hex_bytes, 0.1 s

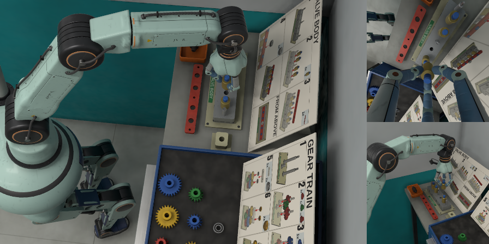R 71 1279 699, 0 100 0, 99 0 -12, 21, tips 0 -19 146, 16 9 146, -17 10 146. Base. Camera 1458, -4 91 41, 100 4 0

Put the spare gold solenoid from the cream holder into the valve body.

8637FF88A800800800F3A800800800800800800800800800800800800
